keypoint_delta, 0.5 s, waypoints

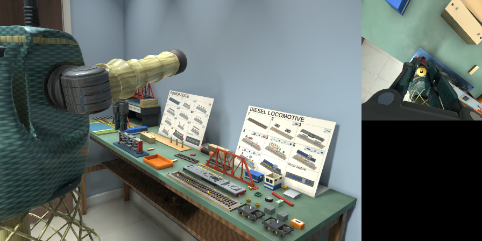R -335 424 1632, 0 100 0, 84 0 -54, 27. Base. Camera 529, 1 22 97, 100 -3 0

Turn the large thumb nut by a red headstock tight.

R500500500505500480497500520 B500500500
